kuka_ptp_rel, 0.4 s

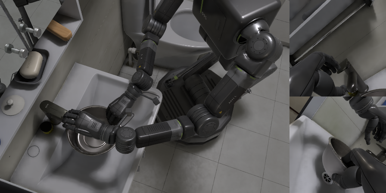R joints 37 1 -57 80 -21 -42 50, 567 127 727, 48 19 -86, 77 37 52, 0, tips 16 40 124, 19 54 125, 4 49 124, -12 46 121, -29 50 110. L joints 50 16 -18 64 91 -43 -64, 708 103 881, 50 -55 -67, -45 49 -75, 40, tips 15 -19 124, 21 -74 126, 4 -75 125, -12 -75 122, -28 -77 109. Torso joints 223. Camera 653 541 1838, -21 -39 -90, -90 43 2

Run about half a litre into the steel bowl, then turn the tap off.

R: PTP_REL {A1 1.84, A2 0.27, A3 -0.28, A4 -1.71, A5 1.21, A6 0.90, A7 0.60}
R: SET_thumb({thumb_x -1.0, thumb_y -1.0, thumb_z 1.0})
R: SET_index({index_x 0.2, index_y -0.9, index_z -0.5})
L: PTP_REL {A1 0.09, A2 -0.11, A3 0.01, A4 -0.25, A5 0.08, A6 0.01, A7 -0.22}
L: GRIP(40.4)
